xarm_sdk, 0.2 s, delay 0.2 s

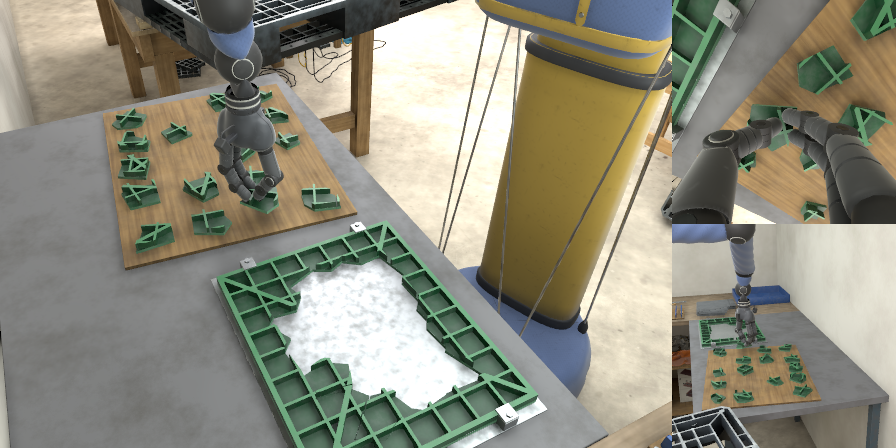R 667 -300 70, 0 0 -100, 23 -97 0, 3, tips 0 -14 176, 15 7 177, -15 17 178. Base. Camera 1216 430 754, -55 -52 -65, -68 73 0
arm.set_servo_cartesian([667.1, -299.8, 69.9, 179.8, 0.0, 13.5])
arm.set_gripper_position(16)
arm.move_thumb(0.0, -13.7, 176.0)
arm.move_index(15.2, 6.7, 176.5)
arm.move_middle(-15.2, 16.7, 178.4)
base.move(0.0, 0.0, 0.0)

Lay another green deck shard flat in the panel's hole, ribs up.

arm.set_servo_cartesian([673.3, -275.2, 85.5, 179.9, 0.1, -5.2])
arm.set_gripper_position(0)
arm.move_thumb(0.0, -8.8, 174.0)
arm.move_index(15.2, 5.1, 175.8)
arm.move_middle(-15.2, 10.3, 175.8)
base.move(0.0, 0.1, 0.0)
